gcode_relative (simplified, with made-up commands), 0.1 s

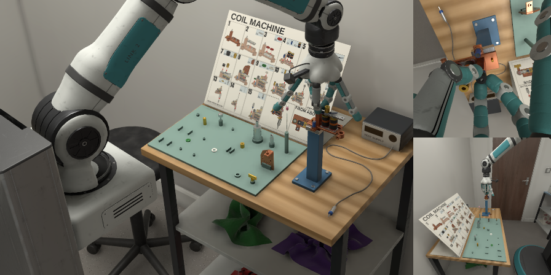R 671 -120 237, 0 0 -100, 89 46 0, 9, tips 0 -13 147, 97 -32 142, 7 9 147, -9 9 148, -98 -31 142. Base. Camera -444 -944 1162, 54 60 -59, 71 -70 -6

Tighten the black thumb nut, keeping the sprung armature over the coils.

G91 G1 X0.0 Y0.0 Z0.0 A0.0 B0.0 C0.0 S0.0
M100 (thumb) 0.0 2.9 -2.5
M100 (middle) -0.4 -2.9 -1.9
M100 (ring) 2.3 -1.0 -1.8
M100 (little) -1.1 -0.8 -0.9
